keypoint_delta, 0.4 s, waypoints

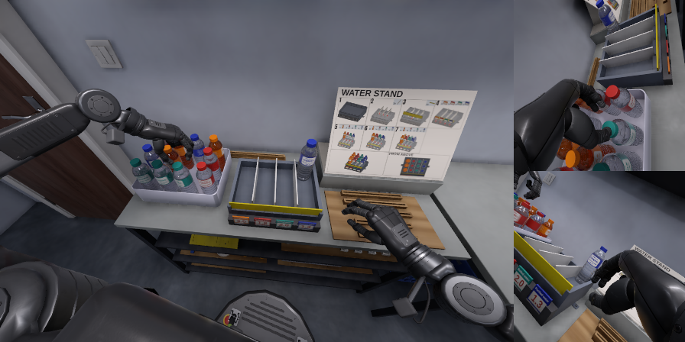R 244 435 226, -29 71 64, -29 -70 65, 16, tips 15 31 124, 24 62 126, 6 62 126, -10 40 66, -21 39 60. L -251 378 402, 0 100 0, -88 0 -48, 36, tips 15 -22 124, 24 -72 125, 6 -73 125, -10 -41 66, -21 -39 60. Base. Head 19 45. Camera 587, -1 74 67, 100 2 0

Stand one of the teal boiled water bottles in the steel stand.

R500500500501503497499497503t500500500i500500500m500500500r500499500l500500500 L481502497495499497503499502t500499500i500500500m500500500l500500500 B500500500
